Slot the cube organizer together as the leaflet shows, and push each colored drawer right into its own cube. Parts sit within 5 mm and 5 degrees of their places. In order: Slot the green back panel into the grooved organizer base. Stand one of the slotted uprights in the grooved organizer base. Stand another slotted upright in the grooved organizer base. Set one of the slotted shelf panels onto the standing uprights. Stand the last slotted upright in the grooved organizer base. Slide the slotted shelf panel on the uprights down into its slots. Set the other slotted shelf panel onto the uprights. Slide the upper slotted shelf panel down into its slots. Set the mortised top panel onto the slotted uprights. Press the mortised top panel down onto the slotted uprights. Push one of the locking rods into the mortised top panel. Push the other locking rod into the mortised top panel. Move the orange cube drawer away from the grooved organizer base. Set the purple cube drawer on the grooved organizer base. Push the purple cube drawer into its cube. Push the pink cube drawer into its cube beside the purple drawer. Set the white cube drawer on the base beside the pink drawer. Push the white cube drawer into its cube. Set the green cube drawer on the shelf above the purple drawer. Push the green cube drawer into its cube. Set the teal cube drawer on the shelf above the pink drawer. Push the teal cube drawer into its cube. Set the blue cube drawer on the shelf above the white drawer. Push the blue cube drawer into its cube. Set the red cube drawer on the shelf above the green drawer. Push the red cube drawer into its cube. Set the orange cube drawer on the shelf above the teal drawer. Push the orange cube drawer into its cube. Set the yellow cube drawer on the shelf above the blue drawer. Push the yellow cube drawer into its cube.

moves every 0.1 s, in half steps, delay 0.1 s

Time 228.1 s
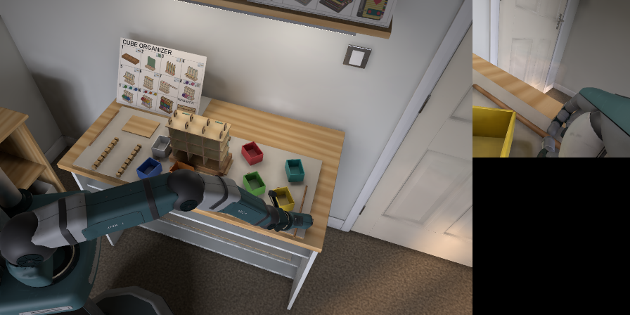C549 R569773408512589543599494484000t518535606i519554608m506544569e477664367

Ri500497498
Rm500501498
Rm500501498
hold
R500500500m500500498
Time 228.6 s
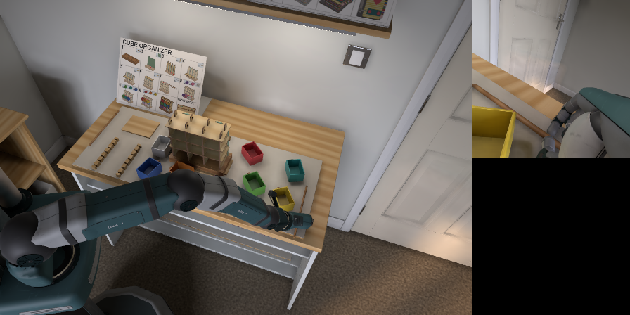C549 R569773408512589543599494484000t518535606i519554607m506545566e477664367

R499494502
R502490501494496501500
R504490501487488500500i500498499m500500501
R507492501482484501500t499501500i500499500m500500502
R508496499479480501500
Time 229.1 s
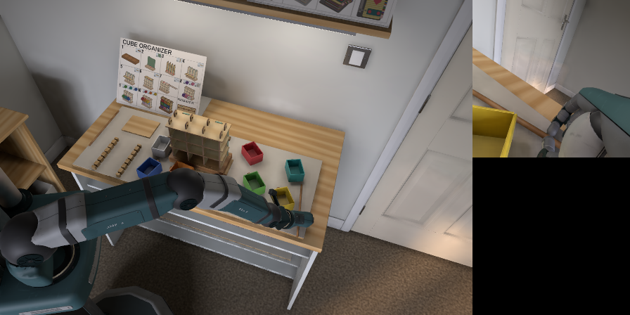C549 R569771408509593537599494492000t518535606i519553607m507544565e477664367

R510498497474476500500t500502499i501498499m500500502
R510498497476476499500
R511500499477476497500
R511500499477474497500i500498499m500500501
R511498499477474497500
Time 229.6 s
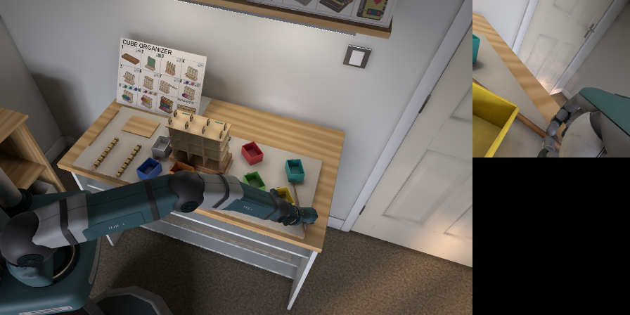C549 R572771407504599516599494515000t518535606i520553608m507544567e477667367

R508498499478474496500
R506500499484480495500
hold
hold
hold
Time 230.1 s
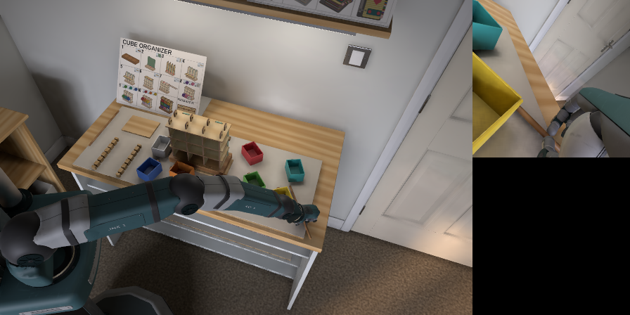C549 R573771406505600506595494529000t518535606i519553608m507544568e477669367

R501504498t500501500i500499500
R501510498t501500500i500499500
R500510500t500498500i500502500
R500500500t500495500i500505500
R500480500t499493500i499511500m500500502
R500466500t500496500i499509500m500499504
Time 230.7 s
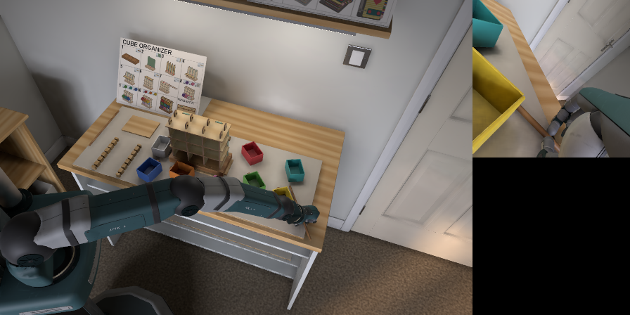C549 R573773406505600506595494529002t518533606i519555608m507544568e477670367

R500474500t499500500i499505500m500499505
R500490500t500502500
Rm500500503
hold
B500500499
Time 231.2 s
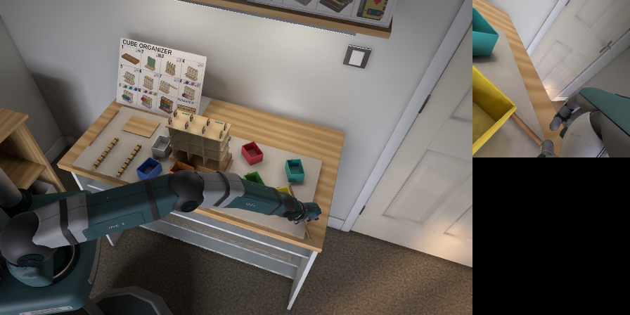C549 R574768406505600506595494529008t518530606i518564608m507543574e477666367

B500500492
B500500479
R500500497 B500500463
R501500496 B500500449
B500500439
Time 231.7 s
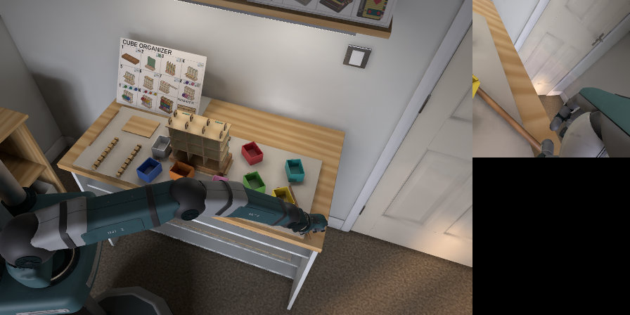C549 R580768387506600505598494520008t518531606i518564608m507543574e480666357

R501498498 B500500432
B500500427
B500500426
B500500429
B500500435
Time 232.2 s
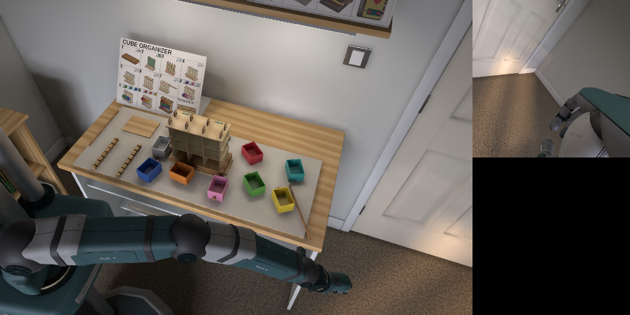C549 R586768334507600504600494494008t518531606i518564608m507543574e482666332

B500500445
B500500458
R499500502 B500500472
B501500487
R500500503 B506500497
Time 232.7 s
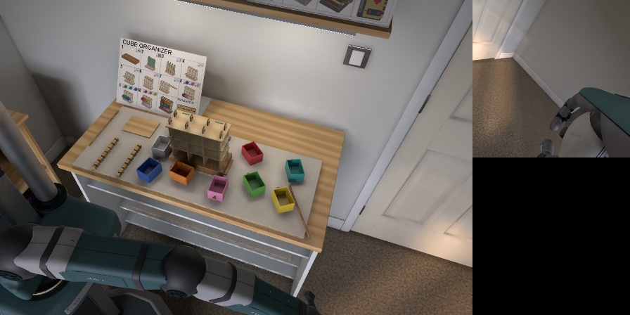C549 R584768307507600503598494480008t518531606i518564608m507543574e481665318

B517500501
B531500501
B543500500
B553500500
B560500500
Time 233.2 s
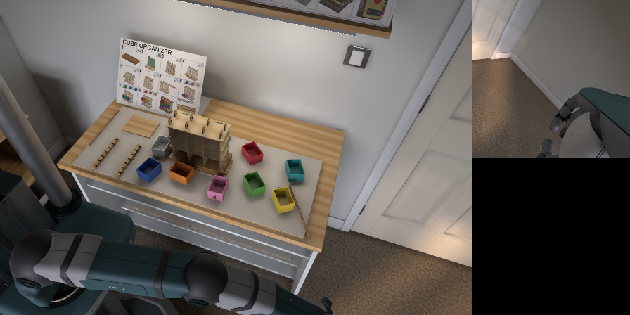C549 R601768301507600503598493481008t518531606i518564608m507543574e497666312

B564500500
B564500499
B562500499
B556500499
B548500500
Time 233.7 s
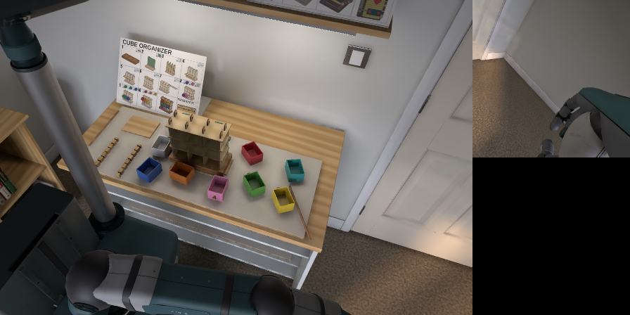C549 R629768291507600503598494480008t518531606i518564608m507543574e522666303

B537500500
B525500500
B511500499
B499500494
B489500482
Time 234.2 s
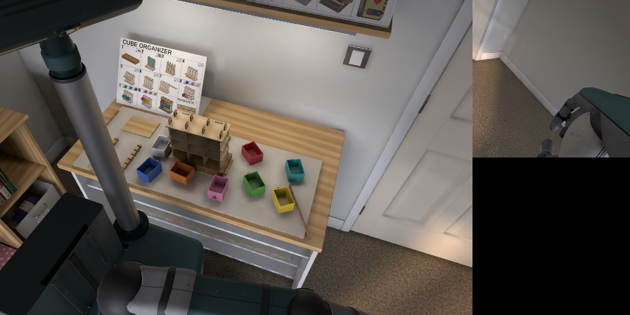C549 R642768285507600503598494480008t518531606i518564608m507543574e538666297

B480500467
R498498496 B472501452
B466502440
R497498498500500500500 B462502432
B458503428
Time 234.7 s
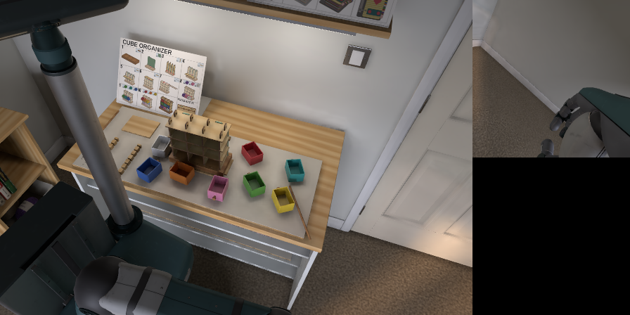C549 R619768255507600501592494462008t518531606i518564608m507543574e520666285

R500500500 B456503425
B457503426
B460503430
B463502436
B468502446
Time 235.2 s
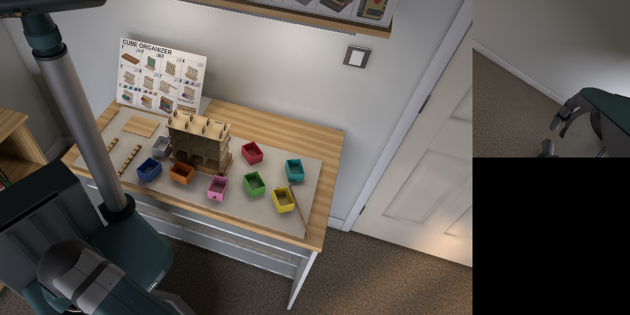C549 R578768220507600499579494439008t518531606i518564608m507543574e490666276

B475501457
R503500500 B483501470
R504502501 B491500486
R503502502 B495500501
B492500515
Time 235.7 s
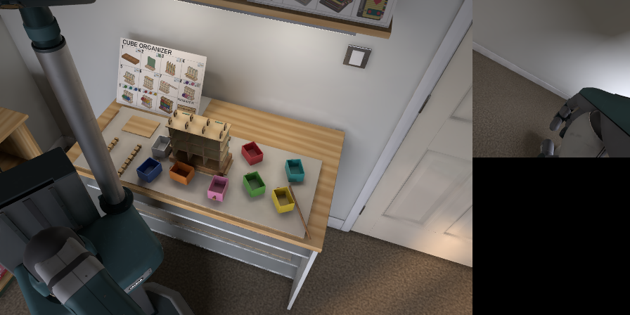C549 R562768212507600499574494433008t518531606i518564608m507543574e479666275

B485500530
R498496503 B477499544
R499498504 B471499557
B466498566
R500500500 B462498572
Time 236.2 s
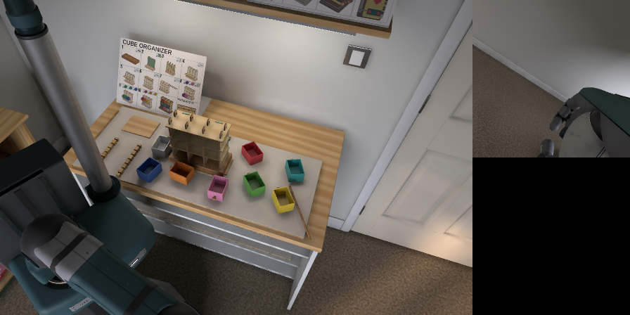C549 R572768249507600500584494446008t518531606i518564608m507543574e480666298

B459497577
R499498502 B459497578
B460497575
B463498569
R500500497500500500500 B467498562
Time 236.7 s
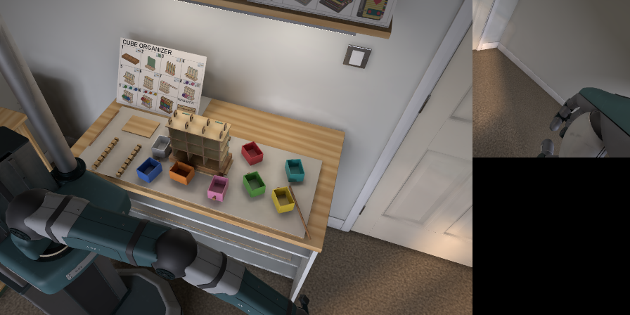C549 R576768308507600502595494468008t518531606i518564608m507543574e476666328

B472498553
B478499540
R501500498 B486499524
R501500496 B494500511
R501502496
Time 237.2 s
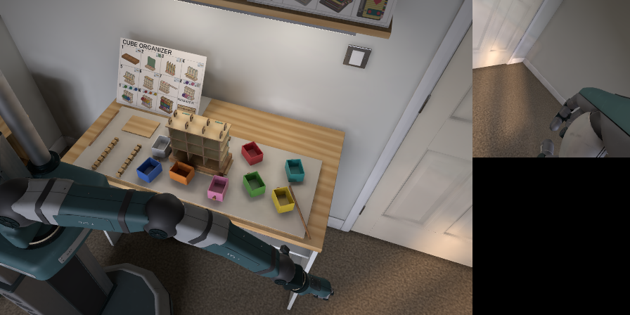C549 R571767342507600503598494483008t518531606i518564608m507543574e468666350

R501502498
hold
hold
hold
hold
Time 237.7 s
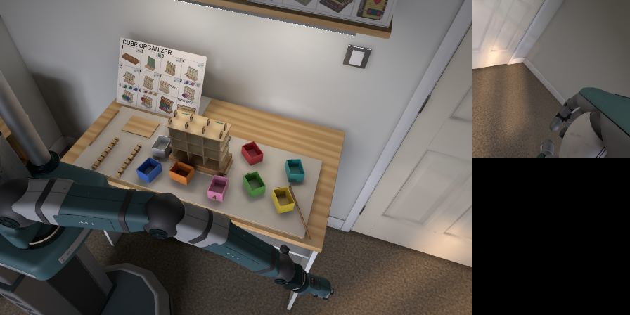C549 R571768342507600503598494483008t518531606i518564608m507543574e467666350

R502498547500492500500
R503498594497484500500
R505498618497478500500
R505498618497478500500
R503496616497480500500
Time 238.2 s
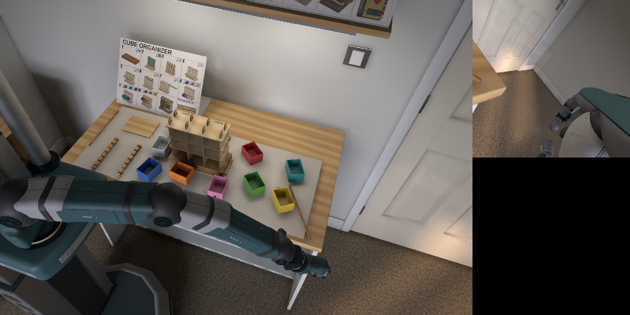C549 R572767363506600502600494497008t518531606i518564608m507543574e468666360

R503496616498480499500
R503498616498480499500
R502500618497480500500
R504498619497480500500
R503496611498482499500
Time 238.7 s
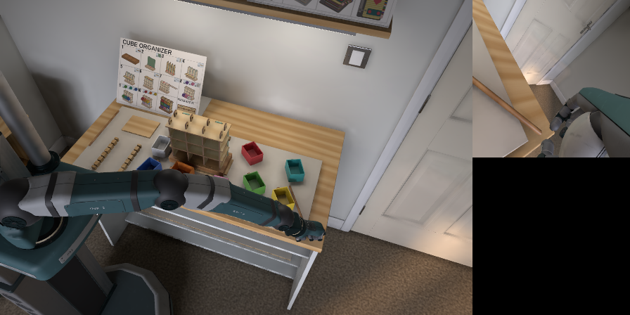C549 R574767390506600501599494514008t518531606i518564608m507543574e468669371

R502498570500488500500
R501500528500496500500
hold
hold
hold
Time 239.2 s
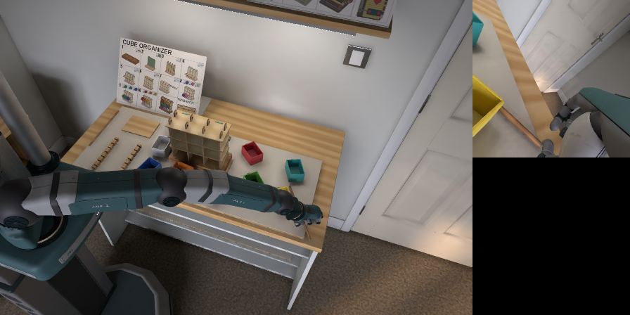C549 R574767402506600500598494520008t518531606i518564608m507543574e466676377

hold
R498516499
R498532499
R500534500
R500522500
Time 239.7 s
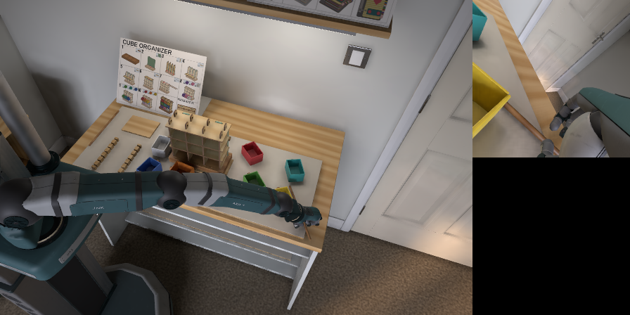C549 R574771402506600500598494520008t518531606i518564608m507543574e466679377

hold
R500502500
hold
hold
Rt500504500i500495500
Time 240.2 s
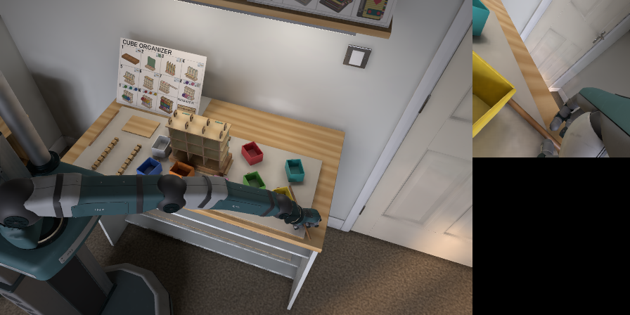C549 R574773403506600500598494520008t518531606i518564608m507543574e465683377

hold
Ri501495500
Rt500502500i501495500
Rt500502500i501495500
Rt500502500i500495500
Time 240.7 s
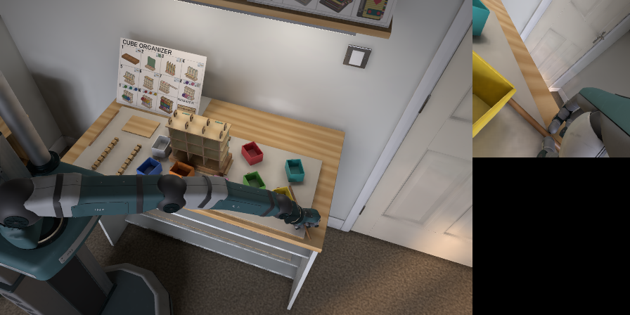C549 R574773402506600500598494520000t518535606i519557608m507543574e466683377

Rt500497500i500495500
Rt500499499i500499499
Rt500502498i500498498m500500497
R500502500
Rt500504499i500497498m500500497
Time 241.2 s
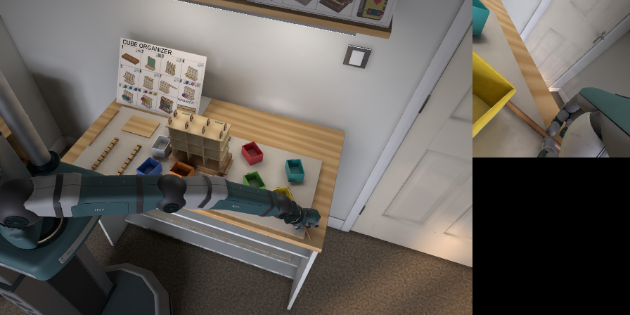C549 R574773402506600500598494520000t518535605i519554607m507543573e466683377

Rm500500497
R500502500m500500497
Ri501496498m500500497
Rm500500497
hold
Rm500500497
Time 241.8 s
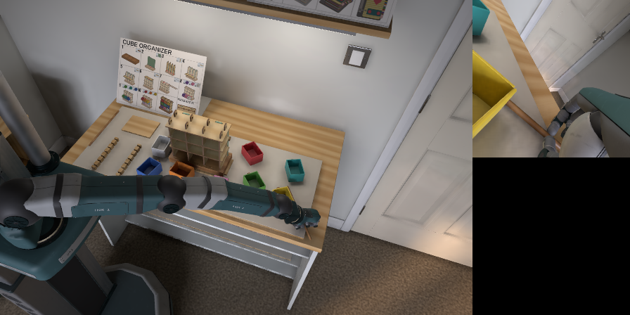C549 R574773403506600501598494520000t517536605i519553607m507544567e465684377

hold
hold
R500494500t501504499m500501498
R498484499i501495498
R500466500
R500450500
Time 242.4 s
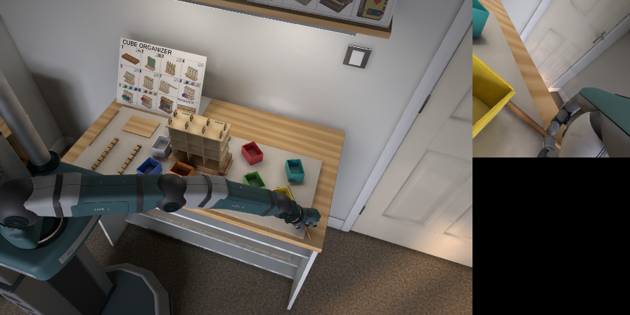C549 R574771403506600500598494520000t518536606i520553608m507545564e466679377

R500430500
R500420500
R500442500
R498478499
hold
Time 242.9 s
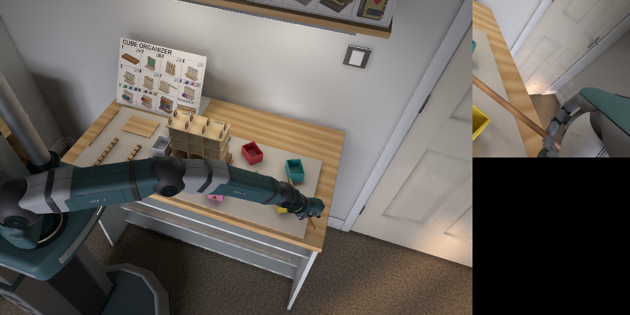C549 R574755403506600501598494520000t518535606i520553608m507545563e466664377

hold
hold
B506500500
B517500499
B531500499
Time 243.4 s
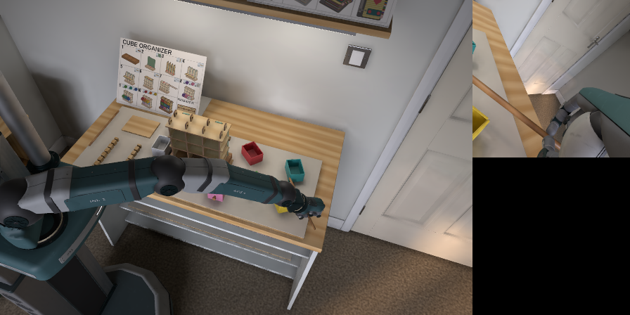C549 R575755402506600500598494520000t518535606i520553608m507545563e469664376

B542500498
B552500497
B559500497
B564500497
B566500497
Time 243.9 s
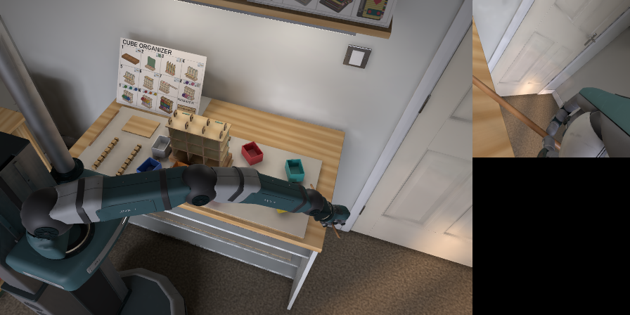C549 R600755393506600500598494520000t518535606i520553608m507545563e495664367

B566500497
B563500498
B556500498
B548500498
B539500498
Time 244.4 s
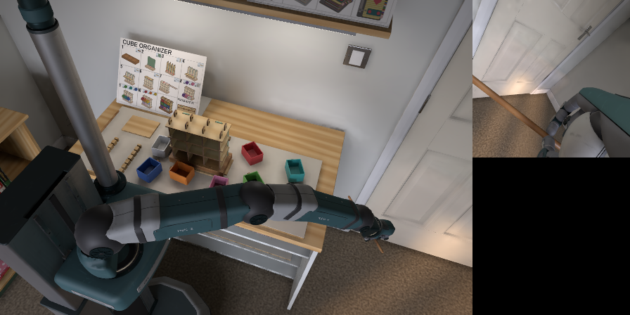C549 R631756380506600500598494519000t518535606i520553608m507545563e525664356

B528500499
B514500499
hold
hold
hold
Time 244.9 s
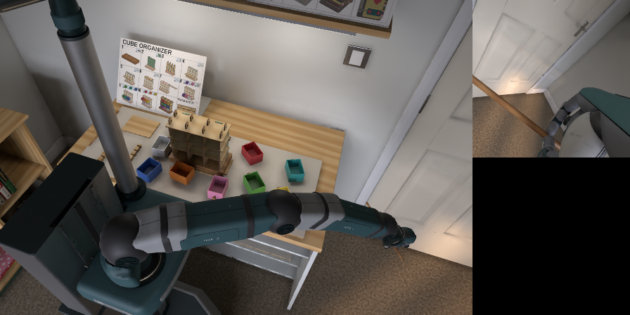C549 R640755376506600500598494518000t518535606i520553608m507545563e532664353

hold
hold
hold
R468486528497492508500
R436476557493486515500
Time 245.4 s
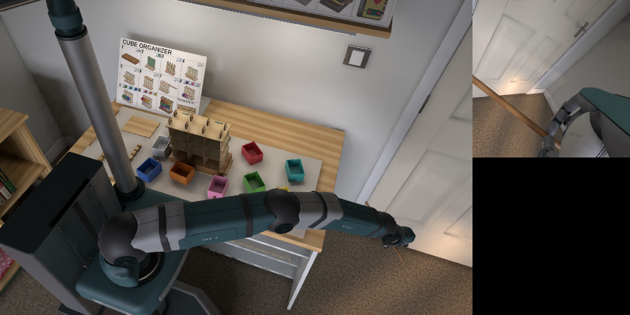C549 R639756377505600500598495519000t518535606i520553608m507545563e531662354

R422466571492482517500
R419468571492480517500
R421468573491480518500
R421470573491480518500
R420470574491478518500
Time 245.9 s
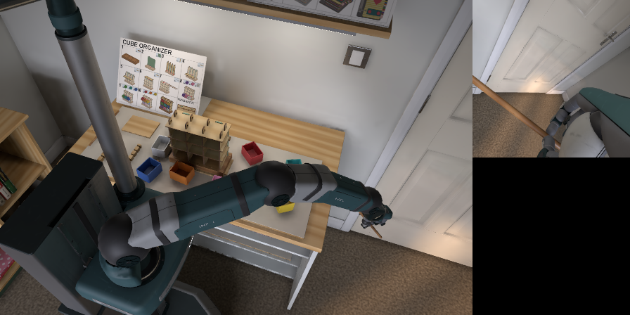C549 R619748395491599493593511535000t518535606i520553608m507545563e526644363

R418468576490478520500
R420468574488478519500
R420470574489478517500
R418470573489476517500
R420468574489476517500
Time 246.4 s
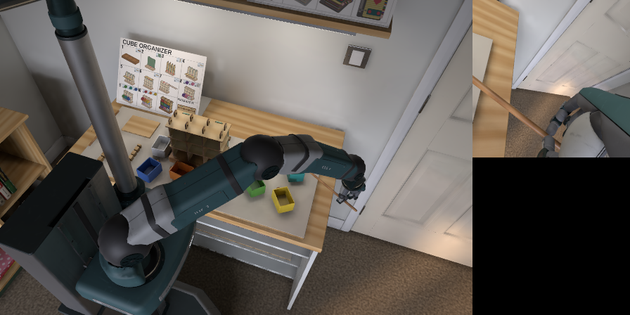C549 R598740413479596481581528551000t518535606i520553608m507545563e518636373

R420470574489476517500
R418470573488476516500
R417470575488474516500
R417470575488474516500
R418470576488474516500
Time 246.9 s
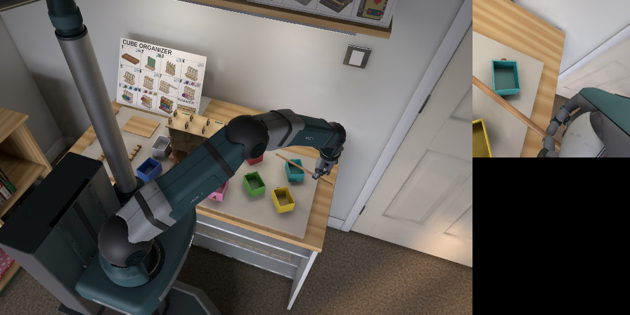C549 R577732432472590466563544564000t518536606i520553608m507545563e510633384

R420470574486474515500
R418472573486474515500
R416472572486474515500
R418472570487474513500
R424474565486476512500
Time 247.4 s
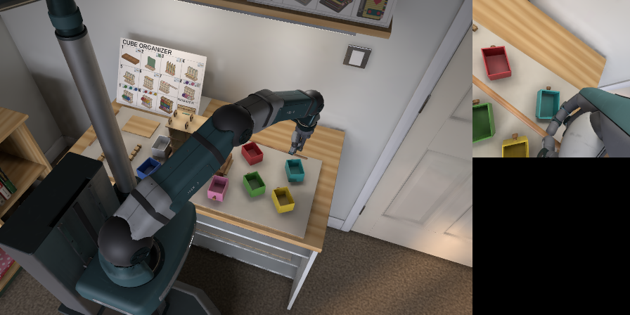C549 R558725449471582450542558570000t518536606i520553608m507545563e504636393

R452482542491484508500
R483494515
hold
hold
hold
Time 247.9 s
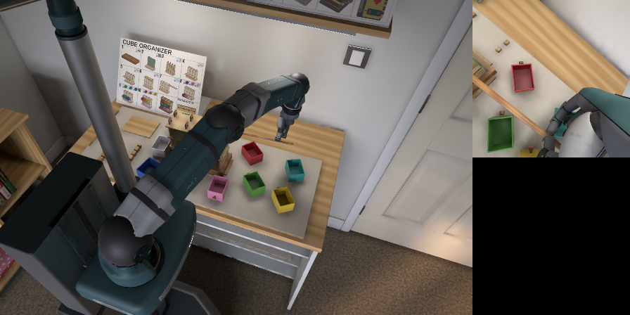C549 R547721457473577442530564571000t518536606i520553608m507545563e500642400

hold
R501500498
hold
hold
R502492501
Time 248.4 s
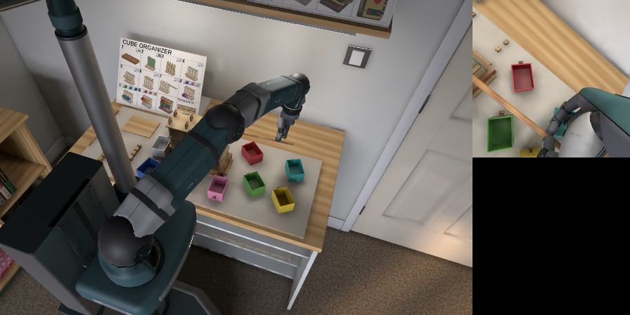C549 R547721458473577442530564570000t518536606i520553608m507545563e500642400

R500486503
R495486506
R491492508500498500500
R488498509500496500500
R488500509
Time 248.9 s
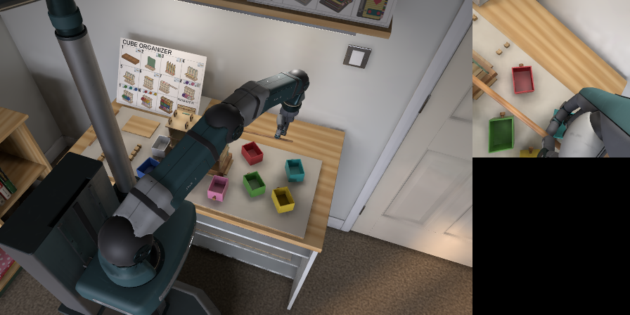C549 R546719459474577442529564571000t518536606i520553608m507545563e499642400

R491500505
hold
hold
hold
R496498502500498500500
R491498505
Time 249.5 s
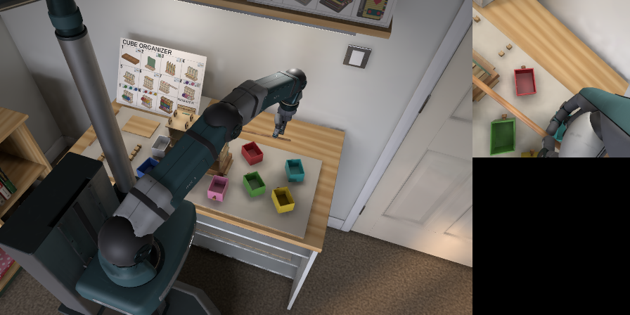C549 R545719460474577441529564571000t518536606i520553608m507545563e499642401

R488498506500498500500
R487500507500498500500
R487500507500496500500
R488500509
R492500507
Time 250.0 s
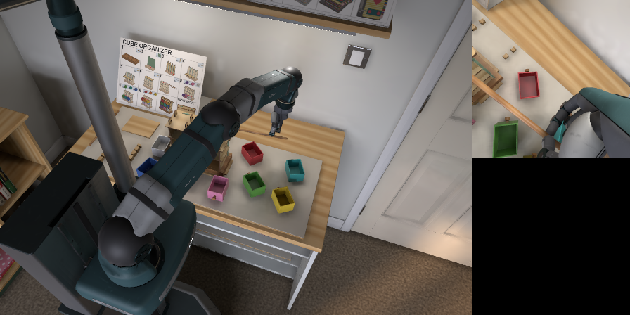C549 R542719462476577441527564572000t518536606i520553608m507545563e497642402

R496500502
hold
hold
R486504499496502502500
R473510499494506505500
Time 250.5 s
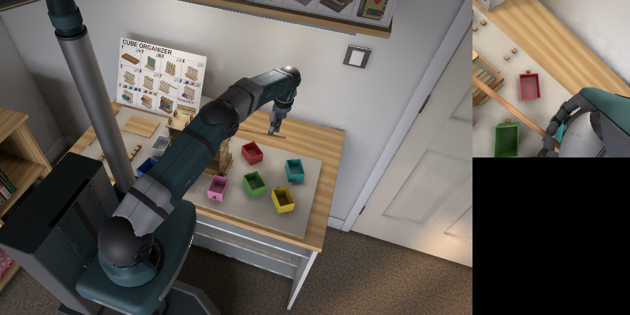C549 R540719463475576440527565571000t518536606i520553608m507545563e497642402

R466512499492506504500
R464510500492506504500
R464506505
R465502509496502502500
R470500509492502504500
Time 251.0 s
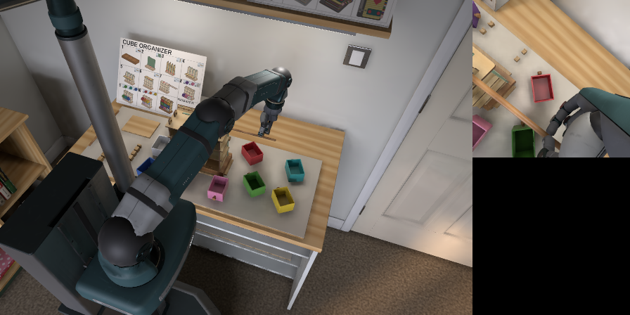C549 R531721464470572437528570566000t518536606i520553608m507545563e493641404

R471502508488502506500
R473502509487500507500
R471500511487500507500
R466500511
R461500511496500502500
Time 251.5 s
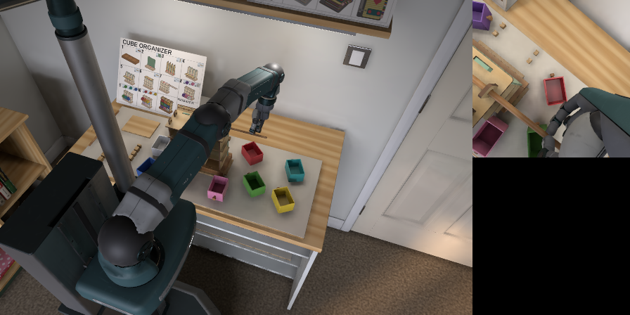C549 R523721466466563430524577558000t518536606i520553608m507545563e491650409

R461498511498500499500
R460500512
R463500512
R467500510498500499500
R473500509
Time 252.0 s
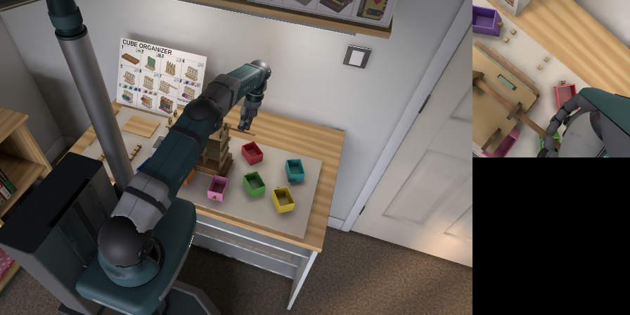C549 R513721470467563430525578557000t518536606i520553608m507545563e486646411

R478500508
R486500505
hold
hold
hold
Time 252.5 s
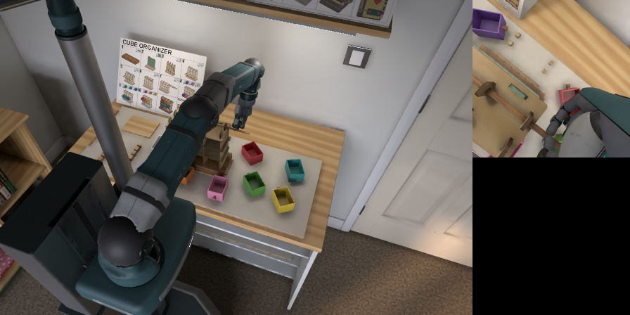C549 R509721471467563429526578557000t518536606i520553608m507545563e484646411

Rt501502499i500497498
Rt501500500i500499500
Rt500498500i500502500
Rt500495501i500505500
Rt499493501i499510499m500499503
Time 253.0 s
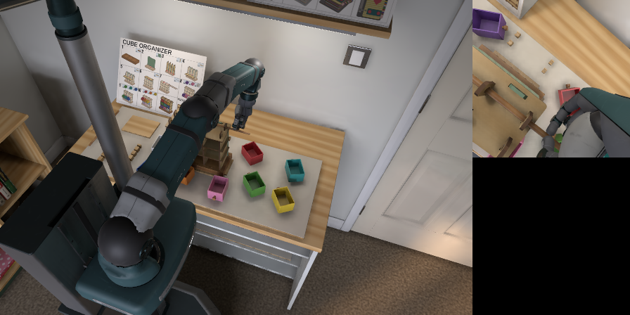C549 R510721471467563429526578557001t518534606i520555608m507545563e484646411

Rt499495501m500499506
Rt499500500i499505500m500499507
Ri499501500m499500506
R515498494507498498500m499500505
R541496483518494493500
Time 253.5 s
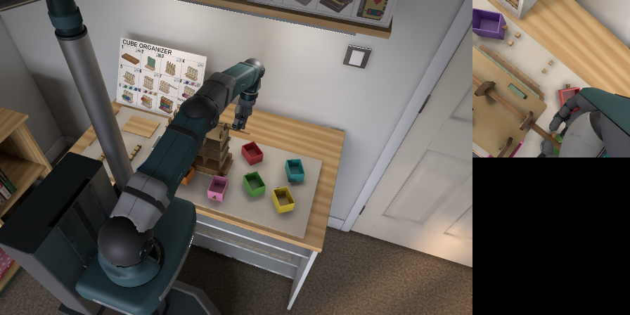C549 R511721470468564430526577559007t517531607i518563608m506543572e485644411

R561494474525492491500m500500502
R569496470526490490500
R558496471523490490500
R538490471517494491500
R514486473511496493500
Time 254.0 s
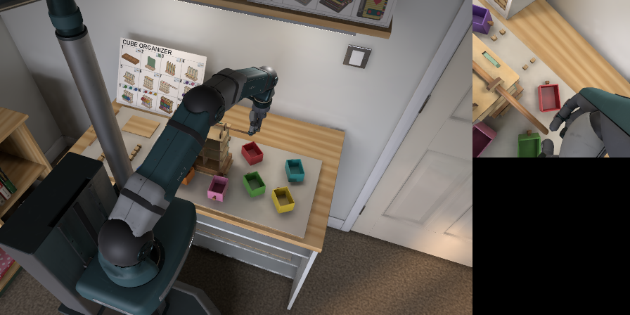C549 R525720463479579442527562574007t517531607i518563608m506543574e488628401

R490488480
R473492492
R464496505
R459498511
R456498514
